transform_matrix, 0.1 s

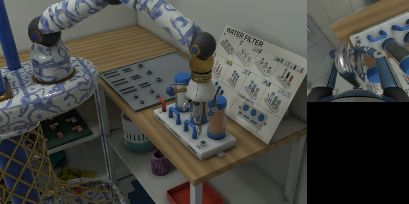R 383 -489 137, 1 5 -100, 76 64 4, 6, tips 0 -10 145, 10 6 146, -11 6 147. Base. Camera -135 -1278 782, 36 77 -52, 89 -45 -6
matrix: -0.646 0.764 0.006 0.383 0.763 0.645 0.051 -0.489 0.035 0.038 -0.999 0.137; gripper: 0.006; thumb: 0.000 -0.010 0.145; index: 0.010 0.006 0.146; middle: -0.011 0.006 0.147
base: 0.000 0.000 0.000

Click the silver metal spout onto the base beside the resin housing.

matrix: -0.645 0.764 0.005 0.389 0.764 0.644 0.045 -0.492 0.031 0.033 -0.999 0.119; gripper: 0.000; thumb: 0.000 0.001 0.139; index: -0.008 -0.001 0.136; middle: 0.007 -0.003 0.136
